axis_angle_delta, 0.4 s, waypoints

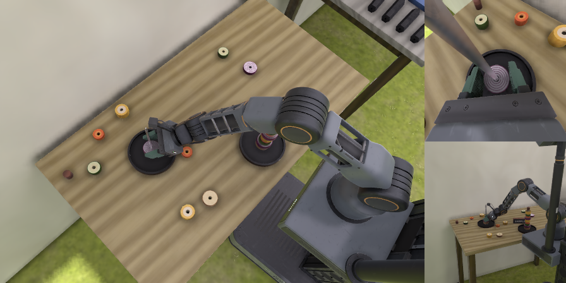R 640 256 57, 55 62 -56, 75 -66 0, 49. Base. Camera 332 453 1000, 17 -33 -93, -78 -62 8

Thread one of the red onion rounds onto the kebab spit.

position: -0.1 0.1 0.0; rotation: -0.27 0.96 0.00 0.7; gripper: 6.4
